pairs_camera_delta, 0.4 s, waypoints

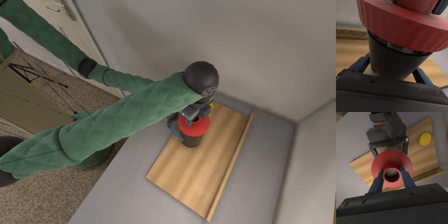R 92 22 566, 7 48 88, 72 -63 29, 45. L 98 78 673, 62 79 -4, -77 59 -27, 103. Camera 719, -6 -48 -88

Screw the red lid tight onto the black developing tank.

R: position x=+0 y=+5 z=+7 grip=-10 | L: position x=+0 y=+0 z=+1 rotation rx=+0.0 ry=+0.1 rz=+0.0 grip=-10
